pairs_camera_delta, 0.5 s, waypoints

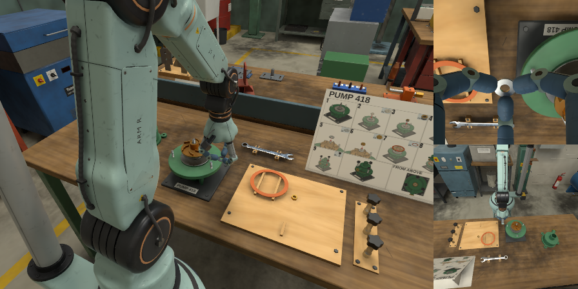R 14 44 771, 3 79 61, -58 -48 66, 18, tips 0 -18 132, 15 9 132, -14 8 132. Base. Camera 653, -2 -79 -61

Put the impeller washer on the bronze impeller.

position x=-79 y=-82 z=+34 rotation rx=+0.1 ry=-0.4 rz=+0.4 grip=-15 thumb thumb_x=+0 thumb_y=+3 thumb_z=-1 index index_x=-3 index_y=-2 index_z=-2 middle middle_x=+5 middle_y=-2 middle_z=-2
